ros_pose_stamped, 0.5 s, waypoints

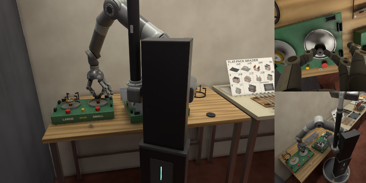R 210 559 138, 0 0 -100, 23 -97 0, 20, tips 0 -23 175, 30 94 176, 0 20 177, -30 95 176. Base. Camera -921 -193 656, 87 35 -36, 36 -93 -3
pose: {position: {x: 0.2103, y: 0.5589, z: 0.1379}, orientation: {x: 0.993, y: 0.117, z: -0.001, w: 0.002}}
gripper: {position: 0.0202}
thumb: {thumb_x: 0.0000, thumb_y: -0.0234, thumb_z: 0.1752}
index: {index_x: 0.0303, index_y: 0.0945, index_z: 0.1761}
middle: {middle_x: 0.0000, middle_y: 0.0201, middle_z: 0.1774}
ring: {ring_x: -0.0303, ring_y: 0.0947, ring_z: 0.1758}
base: {forward: 0.0000, left: 0.0000, turn_left: 0.000}

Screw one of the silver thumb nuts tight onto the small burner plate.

pose: {position: {x: 0.2096, y: 0.5583, z: 0.1378}, orientation: {x: 0.989, y: 0.151, z: -0.001, w: 0.002}}
gripper: {position: 0.0274}
thumb: {thumb_x: 0.0000, thumb_y: -0.0281, thumb_z: 0.1752}
index: {index_x: 0.0303, index_y: 0.0942, index_z: 0.1768}
middle: {middle_x: 0.0000, middle_y: 0.0245, middle_z: 0.1778}
ring: {ring_x: -0.0303, ring_y: 0.0947, ring_z: 0.1757}
